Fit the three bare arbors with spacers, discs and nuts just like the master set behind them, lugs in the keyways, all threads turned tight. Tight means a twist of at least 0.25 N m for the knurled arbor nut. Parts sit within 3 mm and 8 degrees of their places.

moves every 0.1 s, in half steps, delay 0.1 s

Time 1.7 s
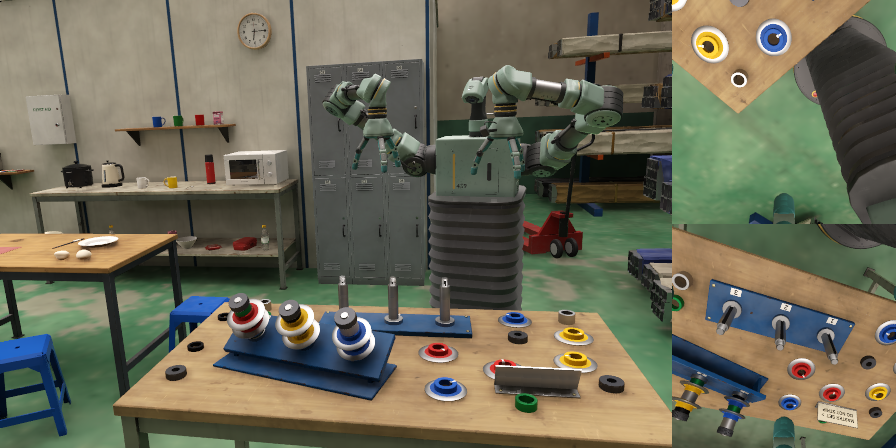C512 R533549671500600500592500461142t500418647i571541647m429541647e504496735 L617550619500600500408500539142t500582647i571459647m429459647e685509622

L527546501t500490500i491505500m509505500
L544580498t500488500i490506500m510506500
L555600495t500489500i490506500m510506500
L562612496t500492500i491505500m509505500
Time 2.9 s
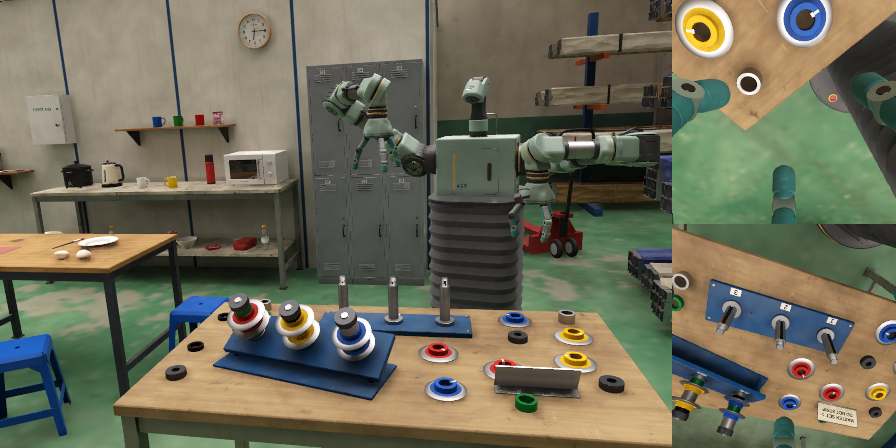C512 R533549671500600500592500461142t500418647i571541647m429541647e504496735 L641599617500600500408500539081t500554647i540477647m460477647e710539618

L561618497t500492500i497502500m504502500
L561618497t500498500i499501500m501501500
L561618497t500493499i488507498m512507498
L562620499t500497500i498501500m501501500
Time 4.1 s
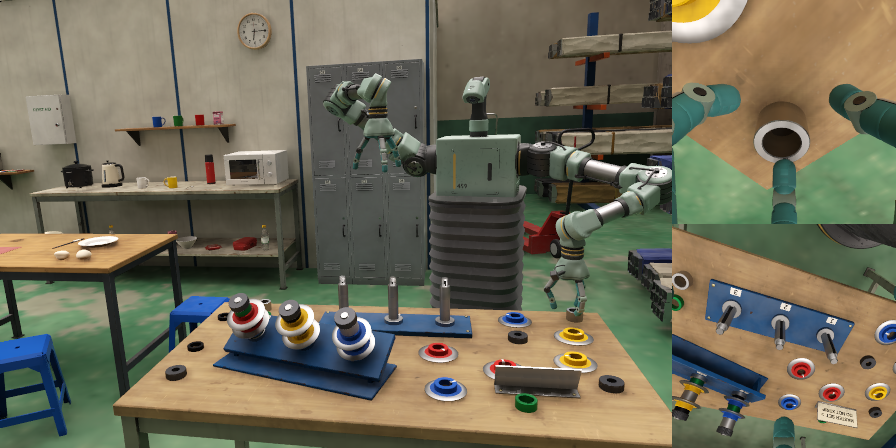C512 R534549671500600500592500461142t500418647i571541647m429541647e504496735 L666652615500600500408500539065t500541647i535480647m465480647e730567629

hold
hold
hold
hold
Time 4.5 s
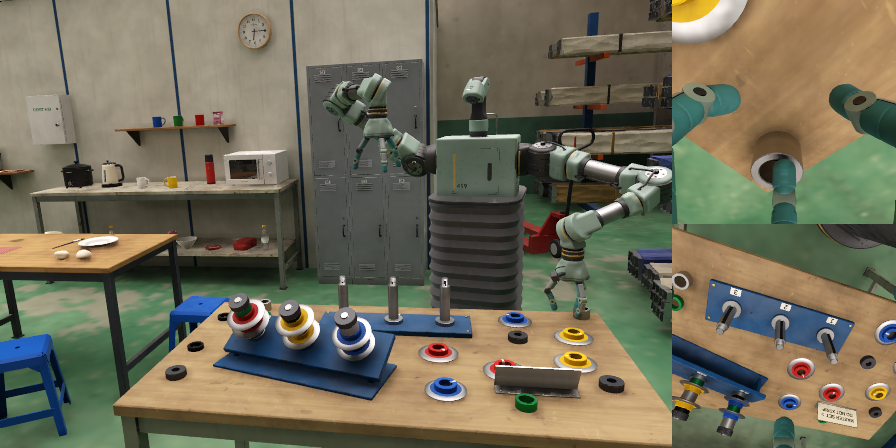C512 R534549671500600500592500461142t500418647i571541647m429541647e504496735 L666652615500600500408500539065t500541647i535480647m465480647e730567629

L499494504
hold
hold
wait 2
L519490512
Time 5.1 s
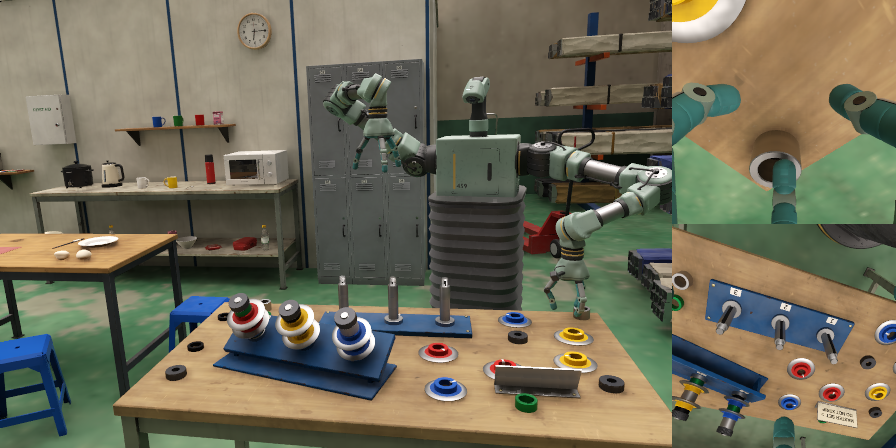C512 R534549671500600500592500461142t500418647i571541647m429541647e504496735 L666652615500600500408500539065t500541647i535480647m465480647e730567629

L537484522
L560482536
L570488542
L566502538
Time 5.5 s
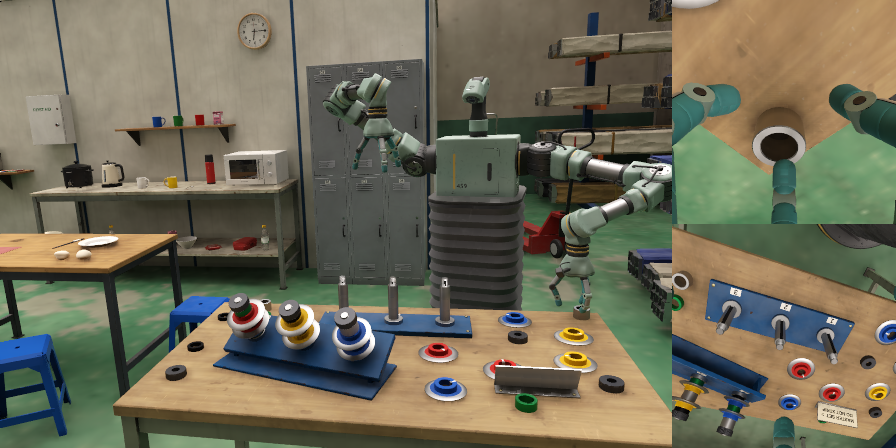C512 R534549671500600500592500461142t500418647i571541647m429541647e504496735 L672650618500600500408500539065t500541647i535480647m465480647e734566633

L552514530
L531516519500500500500
hold
hold
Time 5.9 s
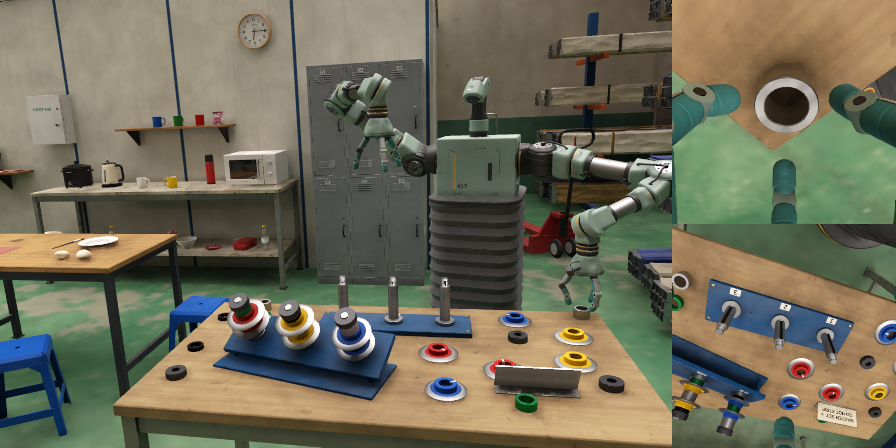C512 R534548671500600500592500461142t500418647i571541647m429541647e504496735 L680652623500600500408500539065t500541647i535480647m465480647e742564640

hold
hold
hold
L493508502
L489518500
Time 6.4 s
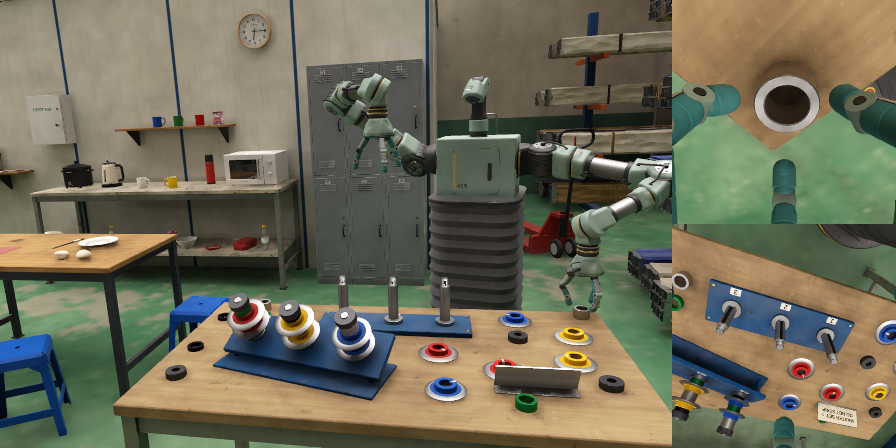C512 R534549671500600500592500461142t500418647i571541647m429541647e504496735 L680653623500600500408500539065t500541647i535480647m465480647e742564640

L486526500
L492526500t500496500i496502500m504502500
L496520501t500488500i489506500m511506500
L499514501t500488500
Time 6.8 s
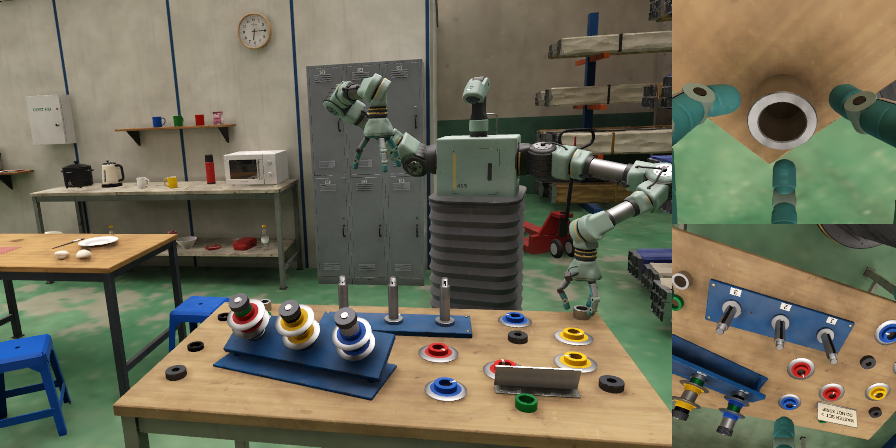C512 R534549671500600500592500461142t500418647i571541647m429541647e504496735 L679656623500600500408500539064t500541647i535480647m465480647e740567639

Lt500488500i490506500m510506500
Lt500495498i492505497m508504497
Lt500487494i481511490m517510491
Lt500483492i477514487m521512488
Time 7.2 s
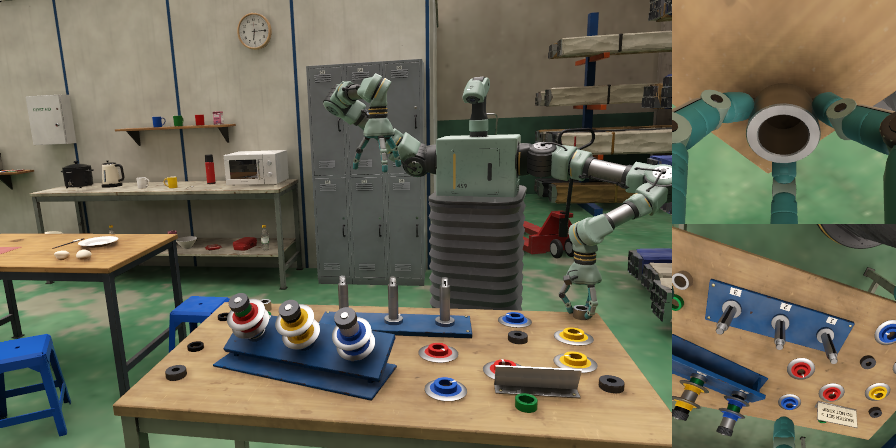C512 R534548671500600500592500461142t500418647i571541647m429541647e504496735 L678658623500600500408500539042t500529647i526484647m476486647e740567638

Lt500481491i476515486m522512488
Lt500476489i472518483m527514484
L500484503t500475488i471519481m528515483
L500464503i471520481
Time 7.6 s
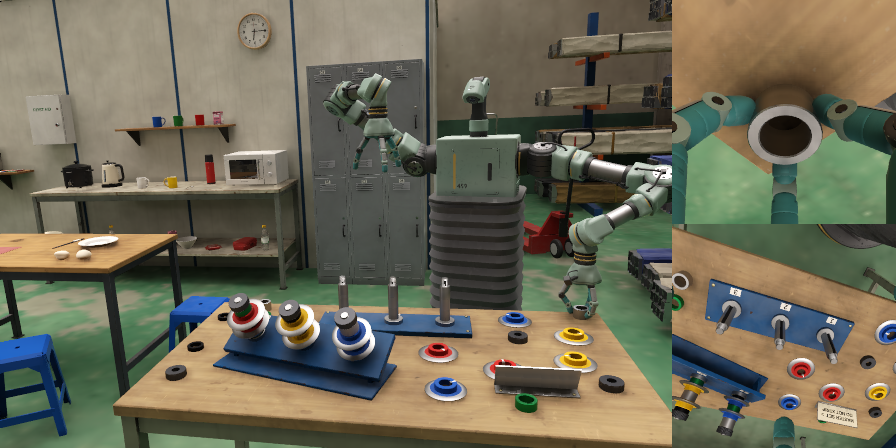C512 R534549671500600500592500461142t500418647i571541647m429541647e504496735 L679659623500600500408500539039t500529646i523485646m477487645e739568638

L500434503
L500406503
L500380503i472521481
L500362503
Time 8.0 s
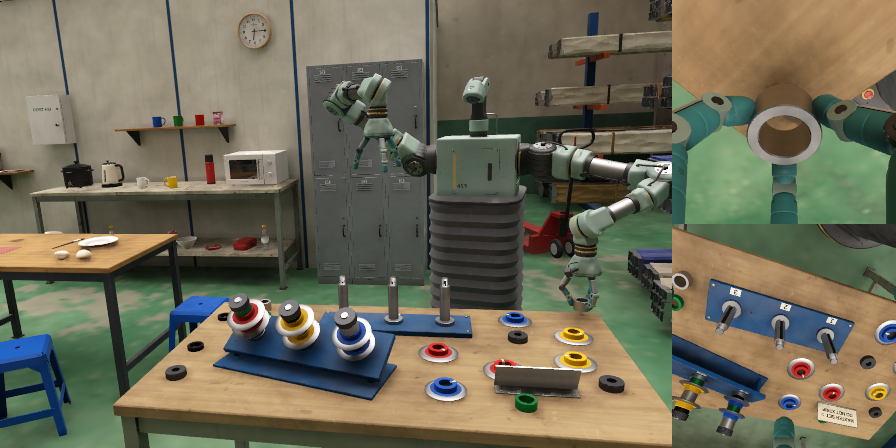C512 R534548671500600500592500461142t500418647i571541647m429541647e504496735 L679650623500600500408500539039t500528645i523485646m478487645e742564640

L500356503
L500360503
L500376503
Re500500497 L499398504e503464503
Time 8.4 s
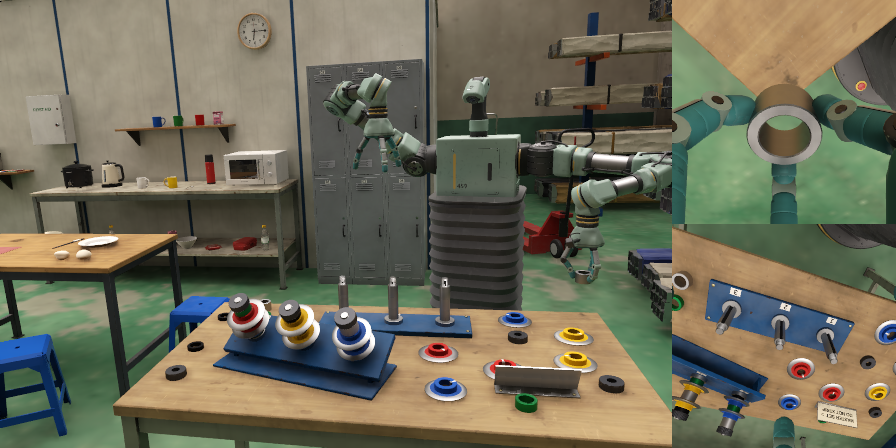C512 R534548671500600500592500461142t500418647i571541647m429541647e504496735 L679628623500600500408500539038t500528645i524485646m478487645e745557643

L499428504
hold
L500482503
hold
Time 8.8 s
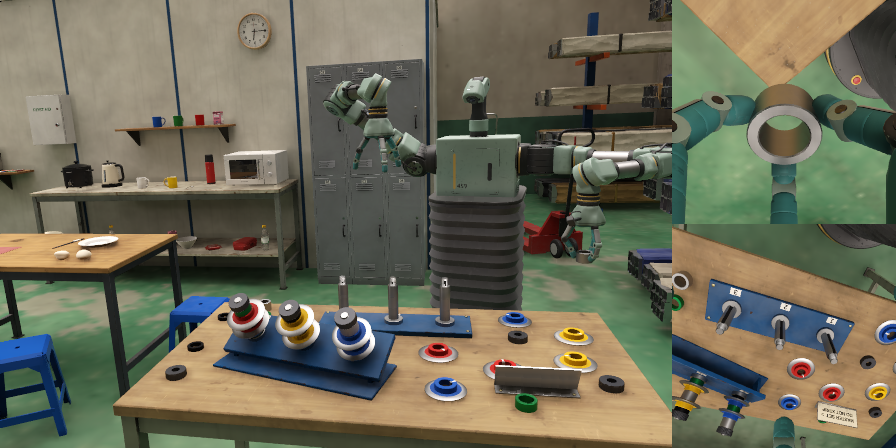C512 R534549671500600500592500461142t500418647i571541647m429541647e504496735 L679615623500600500408500539038t500528645i524485646m478487645e746552644

Li472522481m526516484
hold
hold
B504495494
B511486485
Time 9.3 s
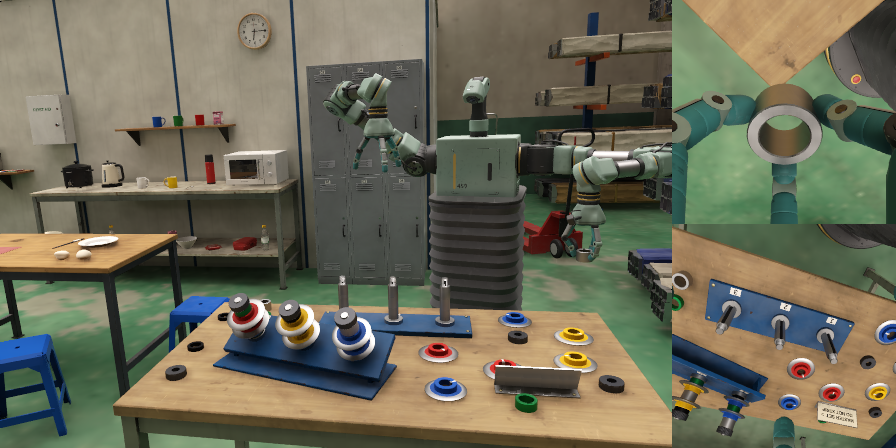C512 R534548671500600500592500461142t500418647i571541647m429541647e504496735 L679614623500600500408500539039t500528645i524485646m478487645e746552644

B520475473
B527466464
B532458456
Li473523481 B536453450
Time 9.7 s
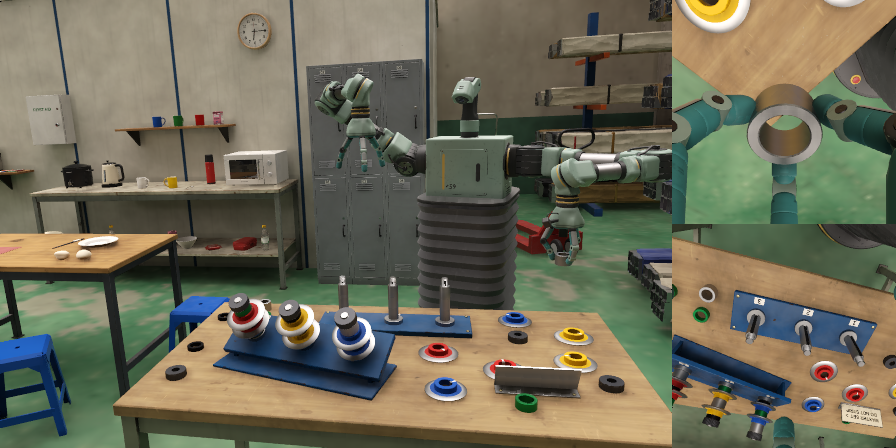C512 R515548676500600500588500453142t500418647i571541647m429541647e493496741 L656614615499600500412499547039t500528645i524485646m478487645e727552631

B538449446
B538448445
B537449446
B535454450
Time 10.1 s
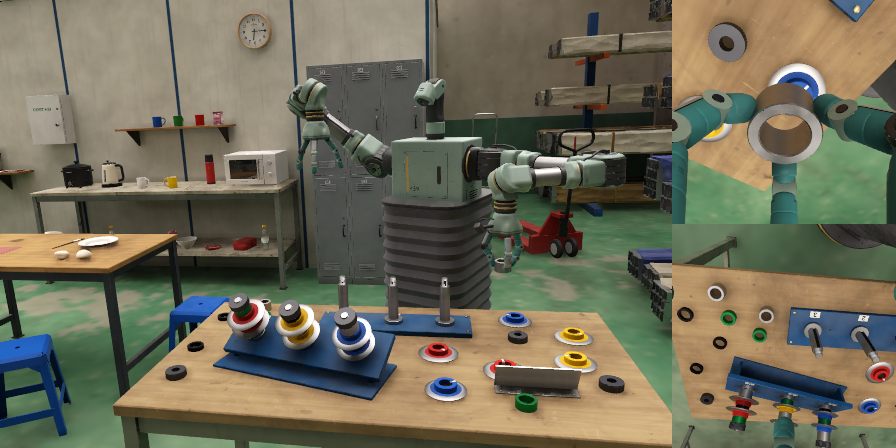C512 R480549689500600500579500439142t500418647i571541647m429541647e470496757 L609614607500600500420500560039t500529645i525486646m478488645e685552613

Lm525515485 B531459456
B525467464
B519476474
B511486485
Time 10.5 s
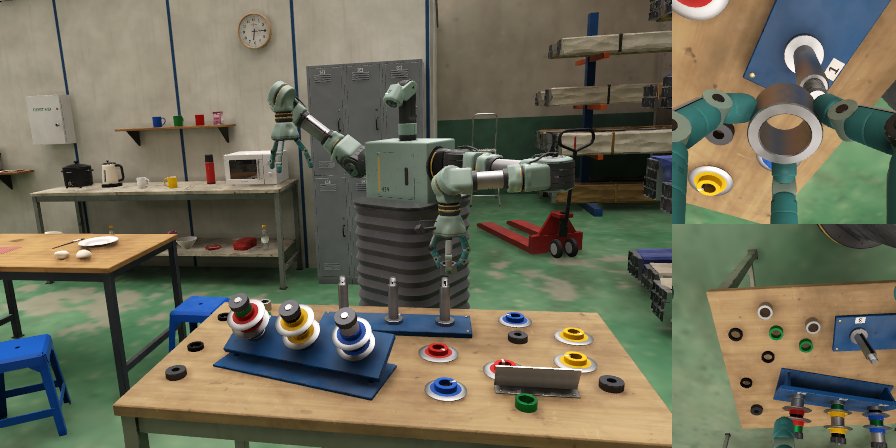C512 R455549704501600500571500430142t500418647i571541647m429541647e453496773 L573614606501600500428500570039t500529645i525486646m478488645e648552602

hold
hold
hold
hold
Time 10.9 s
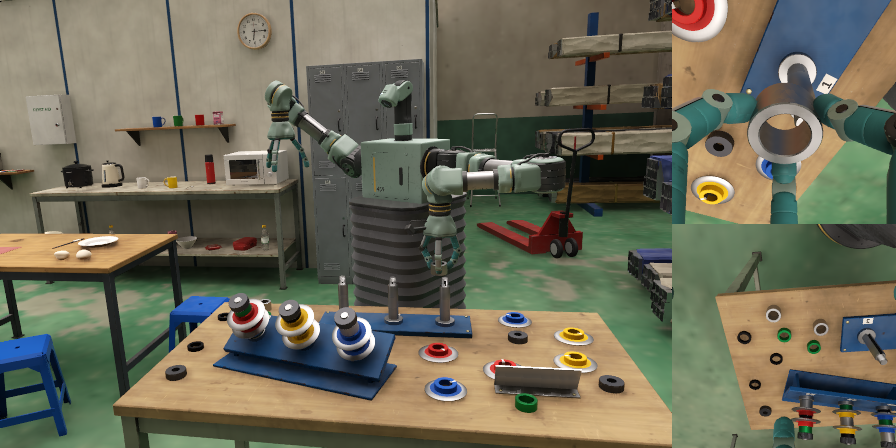C512 R454548706500600500570500429142t500418647i571541647m429541647e450495776 L570614606500600500429500571039t500529645i525486646m478488645e640552600

Lt500474488m524516486
hold
hold
hold
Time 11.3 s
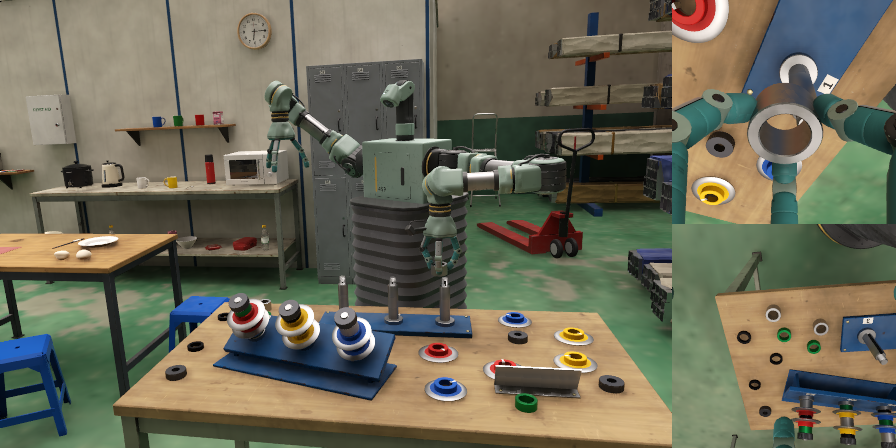C512 R453549705500600500570500429142t500418647i571541647m429541647e450496776 L569614606500600500430500571039t500529646i525486646m478488645e639552600

hold
hold
hold
hold
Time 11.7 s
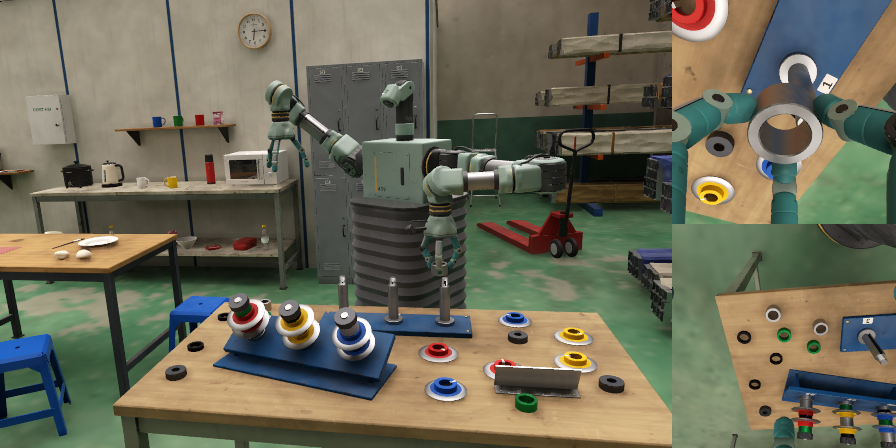C512 R454548706500600500570500429142t500418647i571541647m429541647e450496776 L570614606500600500429500571039t500529646i525486646m478488645e640552600

hold
L480492509
L459486516i472523481m523515487
L426478525
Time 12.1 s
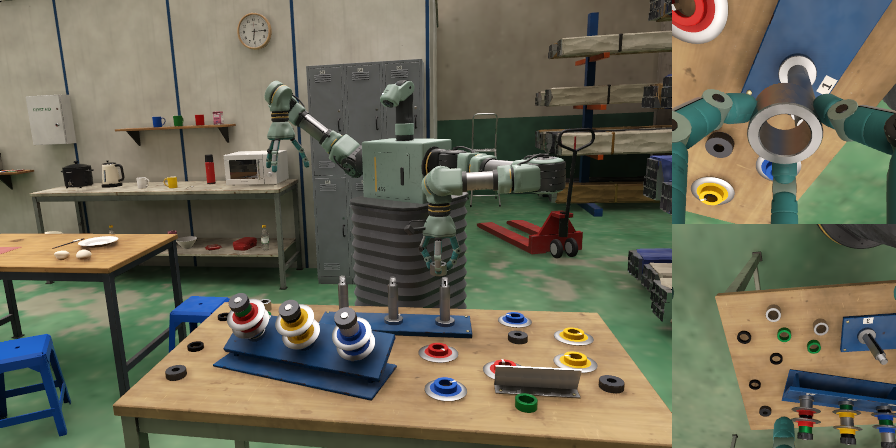C512 R453549705500600500570500429142t500418647i571541647m429541647e450496776 L568614606500600500429500571039t500529646i525486646m478488645e639552600

L397472535
L372468541
L355466547
L350464550
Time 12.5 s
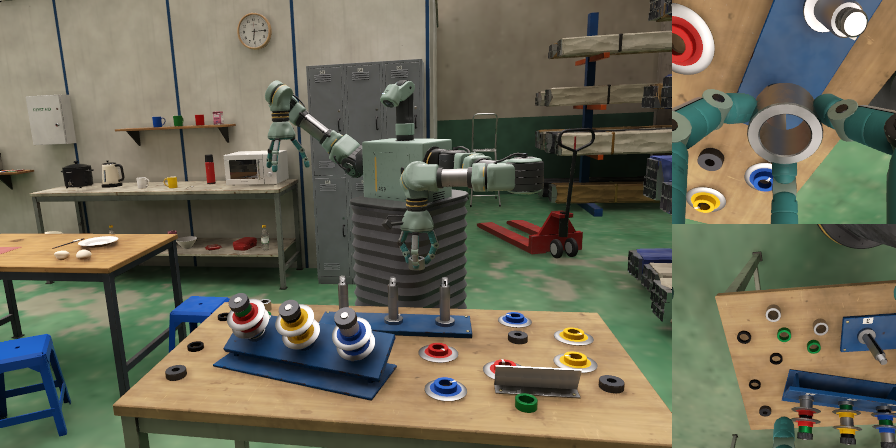C512 R453548705500600500570500429142t500418647i571541647m429541647e450496776 L551610611500600500429500571039t500529646i525486646m478488645e622550593

L348462551
L348460551
L350462550
L358464547
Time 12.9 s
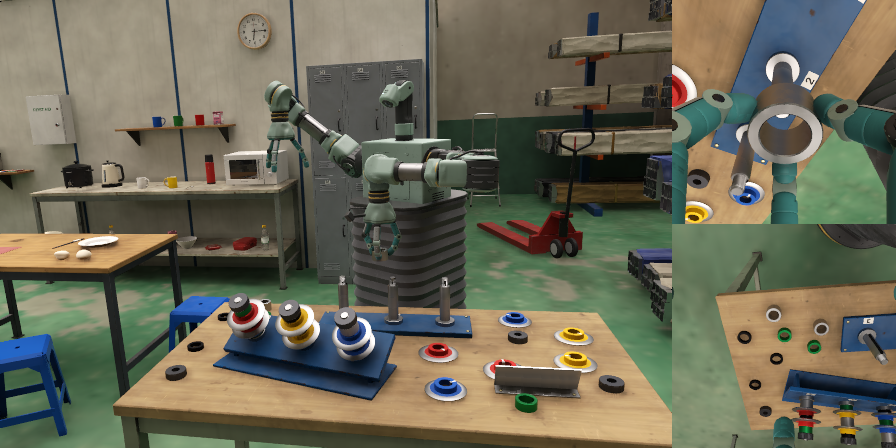C512 R453549705500600500570500429142t500418647i571541647m429541647e450496776 L526605619501600500429500571039t500529646i525486646m478488645e593547589

L372472543
L400486534
L426500525
L459506514
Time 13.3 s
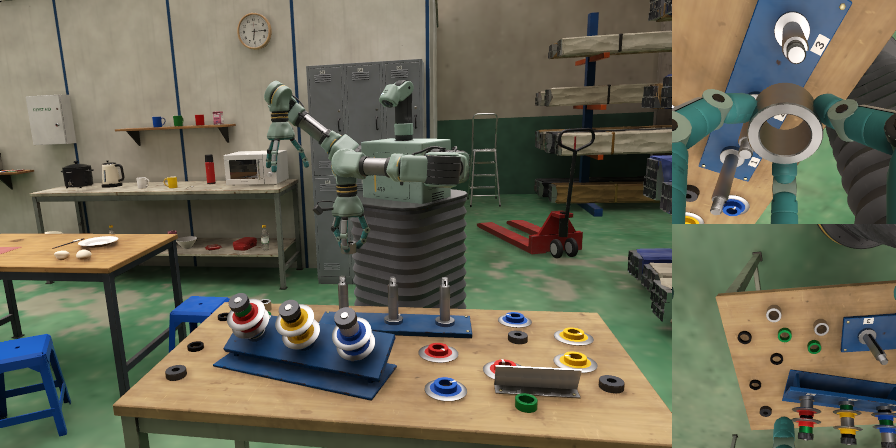C512 R453549706500600500570500429142t500418647i571541647m429541647e450496776 L505601626501600500429500571039t500529646i525486646m478488645e569544593

L483504506i472523480m522515487
hold
hold
hold
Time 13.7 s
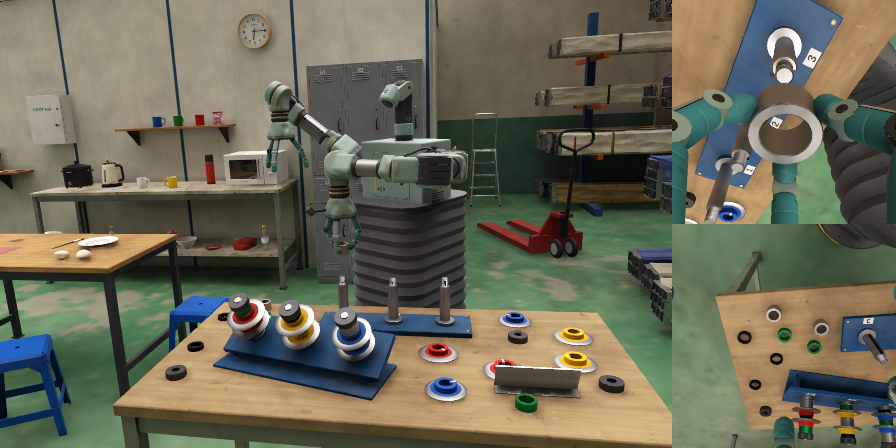C512 R453549706500600500570500429142t500418647i571541647m429541647e450496776 L501602627500600500429500571039t500529646i525486646m478488645e564544595

hold
L501496501
L501500501
L501522501
L500548500m521515488
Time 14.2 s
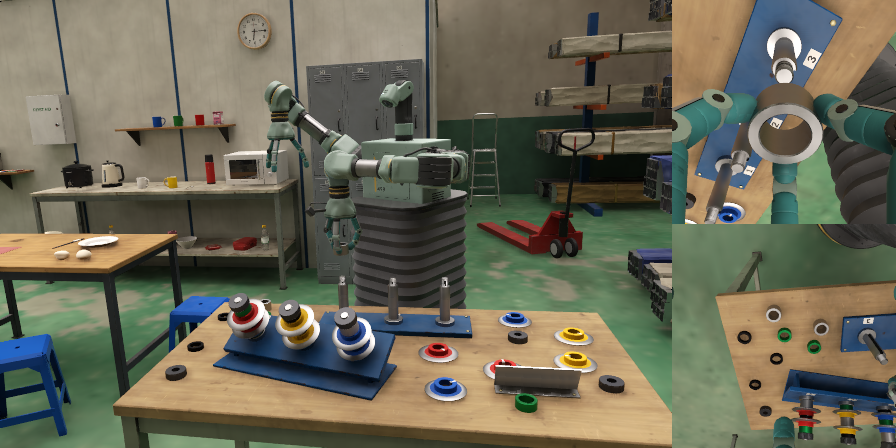C512 R453549706500600500570500429142t500418647i571541647m429541647e450496776 L501603627500600500429500571039t500529646i525486646m478488645e564544595

L503574500
L501582499
L503576500
L503560500
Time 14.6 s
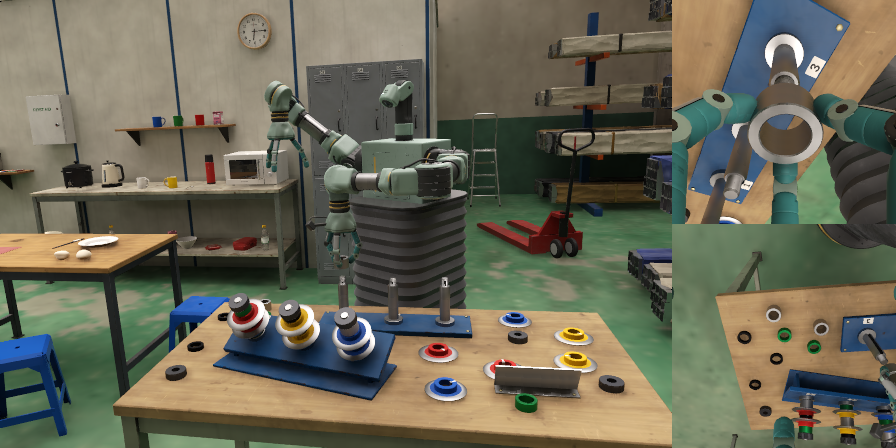C512 R453549706500600500570500429142t500418647i571541647m429541647e450496776 L501615627500600500429500571039t500529646i525486646m478488645e563551595

L503548503
L503538503
L504526501
L503512500
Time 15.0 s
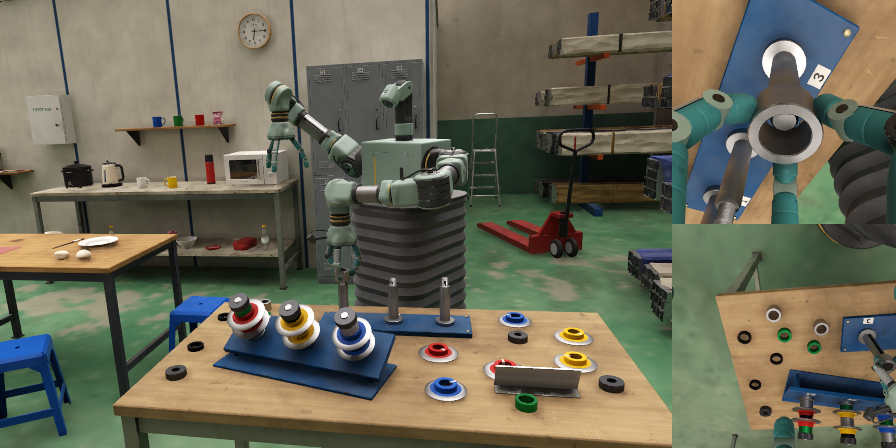C512 R453549706500600500570500429142t500418647i571541647m429541647e450496776 L501623627500600500429500571039t500529646i525486646m478488645e563557595

hold
hold
hold
Lt500474487i473524480m521514489
hold
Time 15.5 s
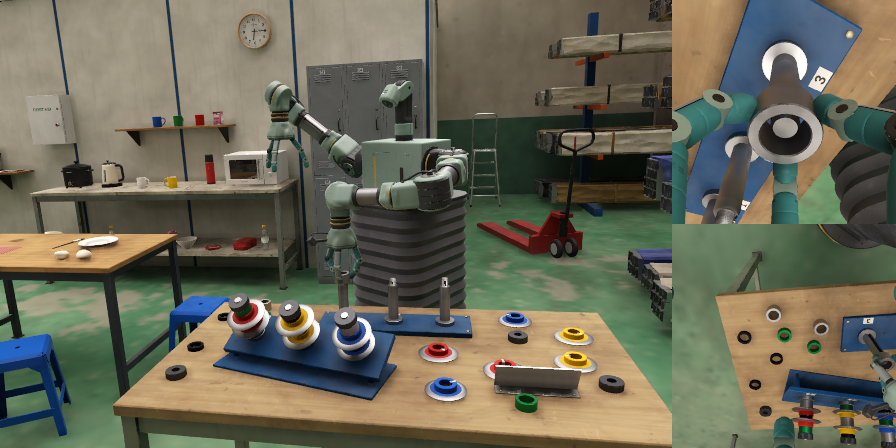C512 R453549706500600500570500429142t500418647i571541647m429541647e450496776 L501625627500600500429500571039t500529646i525486646m478488645e563559595

hold
L506496500
hold
hold
hold
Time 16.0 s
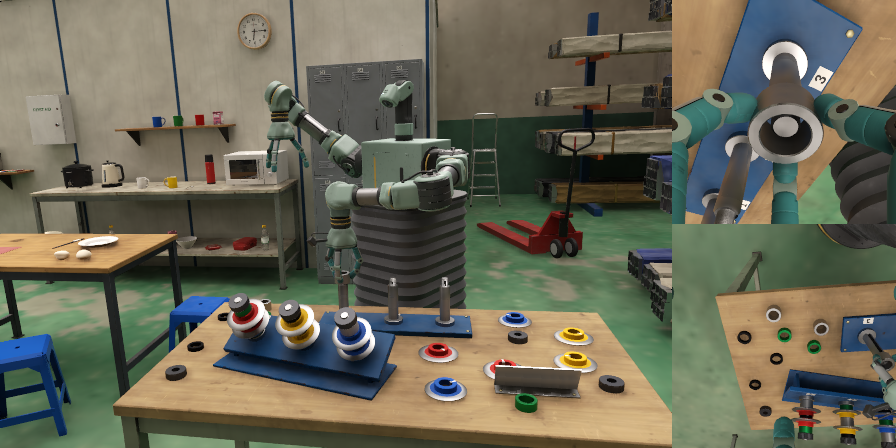C512 R453549706500600500570500429142t500418647i571541647m429541647e450496776 L501624627500600500429500571039t500529645i525487646m478488645e563559595

L501496501
hold
L501498501
L501504501
L500510503
L500516503m520514489
L501516501
